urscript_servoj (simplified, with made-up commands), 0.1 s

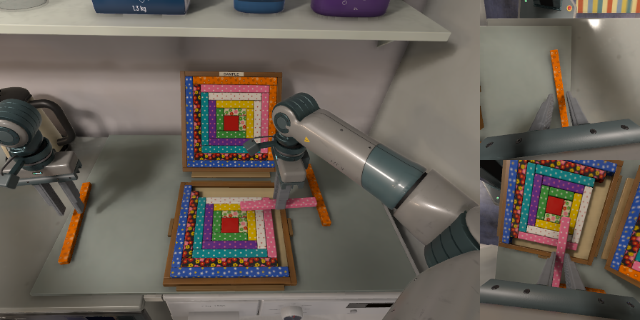R joints 80 48 -80 99 -97 94 -53, 623 -304 930, 0 0 -100, 98 22 0, 21. L joints 82 45 -87 118 84 -90 -90, 529 208 916, 0 0 -100, -29 96 0, 33. Torso joints 706. Base. Camera 174 -250 1492, 71 8 -70, 13 -99 2
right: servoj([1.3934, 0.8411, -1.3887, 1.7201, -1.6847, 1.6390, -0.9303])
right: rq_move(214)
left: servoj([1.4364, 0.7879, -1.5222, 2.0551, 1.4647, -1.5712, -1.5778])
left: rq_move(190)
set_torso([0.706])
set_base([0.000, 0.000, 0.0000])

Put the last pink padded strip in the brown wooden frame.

right: servoj([1.3985, 0.6693, -1.3960, 1.6180, -1.7057, 1.6467, -0.8191])
right: rq_move(236)
set_base([0.000, 0.000, -0.0001])
